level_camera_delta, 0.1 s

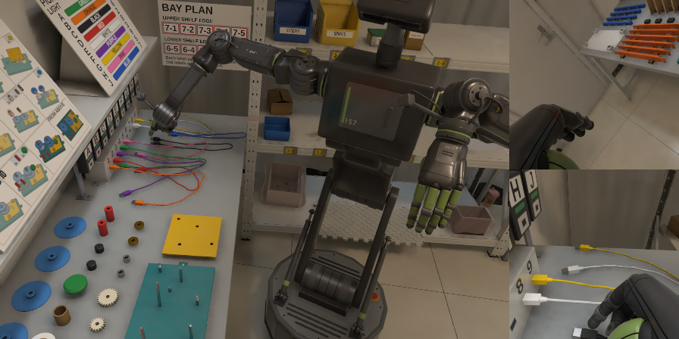R -337 828 1328, -51 84 19, 33 -1 94, 11, tips 15 29 124, 15 65 125, 6 43 74, -10 40 66, -22 39 59. L 354 516 598, 0 100 0, 44 0 90, 96, tips 15 12 123, 21 -106 124, 4 -106 125, -13 -107 122, -28 -104 102. Base. Camera 889, 3 60 80, 100 -6 0

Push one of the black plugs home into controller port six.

R512513515500508501499t500500500m499500500r500500500l500500500 L500500500 B500500500
